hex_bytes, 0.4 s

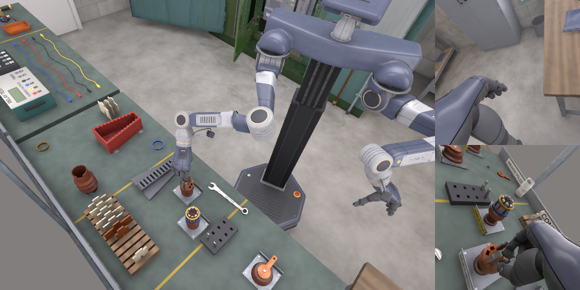R -73 935 577, -1 100 -7, -7 -7 -100, 4, tips 15 34 124, 16 61 126, 6 44 68, -10 41 61, -22 39 55. L 583 801 389, -9 99 -8, -98 -7 18, 96, tips 15 12 123, 21 -106 124, 4 -106 125, -13 -107 122, -28 -104 102. Base. Camera 1051, 5 78 62, 100 -6 0

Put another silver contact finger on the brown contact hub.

82885E6B98077FE83AF428008008008008008008017FF8088027FB8168047F5819800800800800800800000800800800800800800800800800800800800800800800800800800
